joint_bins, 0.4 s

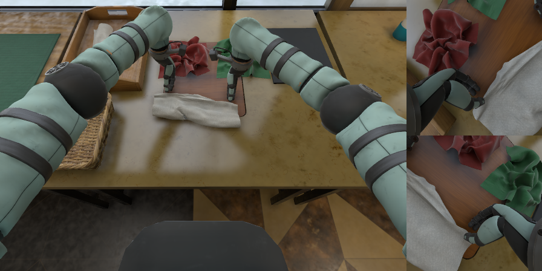R joints 74 23 -51 52 97 -109 82, 576 -88 22, -62 9 -78, 77 -12 -63, 15, tips 13 26 104, 18 53 105, 3 55 106. L joints 83 16 -56 25 99 -100 45, 612 118 24, -63 10 -77, -76 12 64, 15, tips 13 -26 104, 18 -53 105, 4 -53 105. Torso joints 193. Base. Head 0 52. Camera 165 0 542, 46 0 -89, 0 -100 0

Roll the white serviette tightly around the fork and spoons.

131 129 128 129 122 132 126 47 128 128 128 128 128 128 128 126 127 131 127 132 124 121 136 123 48 128 128 128 128 128 128 128 128 128 128 128 128 128 128 128
